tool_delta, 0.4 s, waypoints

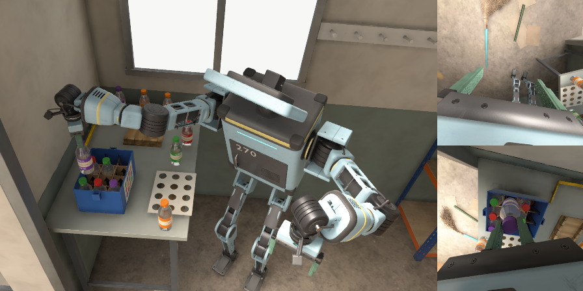R -477 935 1033, 0 100 0, -37 0 93, 30. L 266 879 523, 0 100 0, -85 0 52, 110. Base. Camera 1255, 5 66 75, 100 -7 0

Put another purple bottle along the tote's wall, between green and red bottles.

R500500599500500500492 L500500500 B500500500
